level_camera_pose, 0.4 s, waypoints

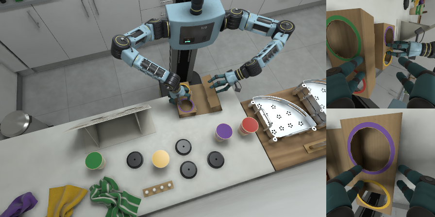R 89 1031 533, 26 96 5, -95 27 -18, 72, tips 19 -45 129, 19 43 129, -19 43 129, -19 -45 129. L 277 954 568, -79 60 -13, -59 -80 -11, 70, tips 19 43 129, 19 -44 130, -19 -43 130, -19 43 129. Base. Camera 1087, -1 91 41, 100 2 0
R522758383526596505405527482072t500500500i500500500m500500500r500500500 L569738392421560487441420489070t500500500i500500500m500500500r500500500 B500500500

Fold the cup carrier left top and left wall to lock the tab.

R522760383523597505404523482057t500507500m500499500r500495501 L580739394423563487438422489070i500499500m500500499
